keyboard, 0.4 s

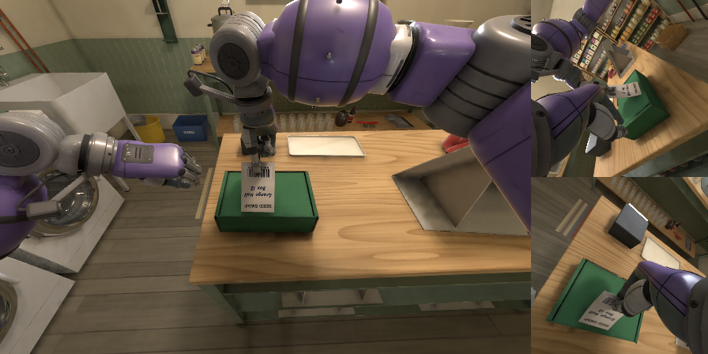R -16 273 293, 5 89 -46, 21 44 87, 0, tips 15 40 124, 17 49 125, 6 45 62, -10 43 56. L -163 284 257, 18 90 39, -97 23 -10, 0, tips 15 -36 125, 16 -57 126, 6 -44 74, -10 -40 66. Base. Head 0 46. Camera 1297, 0 72 70, 100 0 0

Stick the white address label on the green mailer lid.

R> f31 w21 k6 L> d32 f9 s2
